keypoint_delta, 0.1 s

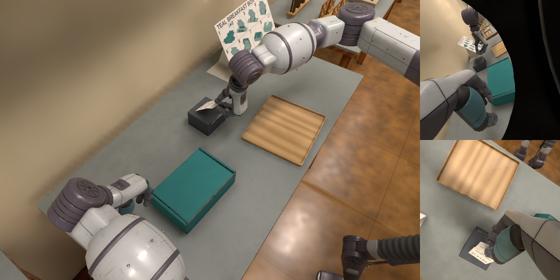R 44 795 802, -61 62 50, 47 79 -41, 0, tips 22 48 153, 30 65 154, 5 64 154. L -194 768 359, 0 100 0, -43 0 -90, 31, tips 21 -32 153, 30 -84 155, 5 -83 154. Base. Camera 942, 1 79 62, 100 -1 0

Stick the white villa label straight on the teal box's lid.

R500470495500500501499500501t501507498i500497499m500497499 L500500500498500496502500504t500501500i500499500m500500500 B500500500
